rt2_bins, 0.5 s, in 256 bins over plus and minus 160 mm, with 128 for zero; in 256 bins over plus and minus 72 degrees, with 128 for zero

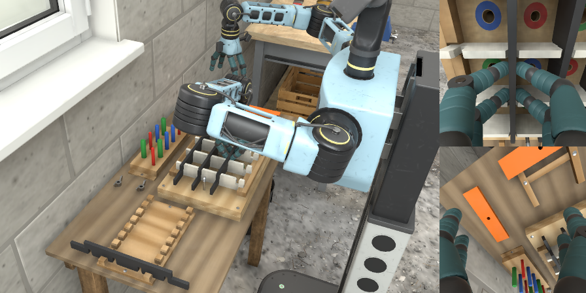R 483 -341 140, 0 0 -100, -87 50 0, 112, tips 19 -66 131, 19 66 131, -19 66 131, -19 -66 131. L 355 -42 40, 0 1 -100, 100 -1 0, 2, tips 18 9 130, 19 -10 130, -19 -9 130, -19 9 130. Base. Camera 38 969 836, 27 -76 -59, -93 -36 4

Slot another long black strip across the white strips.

0 128 128 128 128 128 128 0 128 128 128 128 128 128 128 128 128 128 128 128 127 128 126 128 128 128 254 128 128 128 128 128 128 128 128 128 128 128 128 128 128 128
